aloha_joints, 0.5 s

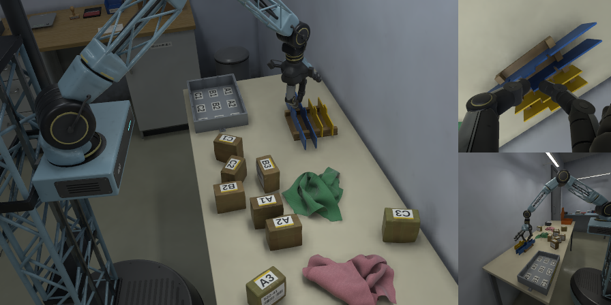R joints -24 49 10 88 -7 37 -21, 723 414 117, 7 11 -99, 54 83 13, 12, tips 0 -19 176, 30 124 157, 0 17 178, -30 124 157. Torso joints 557. Camera 502 -1017 1019, -3 79 -61, 100 -4 -9
[-0.415, 0.852, 0.182, 1.538, -0.128, 0.650, -0.364, 0.08, 0.000, -0.019, 0.176, 0.030, 0.124, 0.157, 0.000, 0.017, 0.178, -0.030, 0.124, 0.157, 0.557]

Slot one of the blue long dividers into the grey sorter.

[-0.623, 0.836, -0.069, 1.571, 0.019, 0.616, 0.263, 0.08, 0.000, -0.019, 0.176, 0.030, 0.124, 0.157, 0.000, 0.017, 0.177, -0.030, 0.124, 0.157, 0.557]
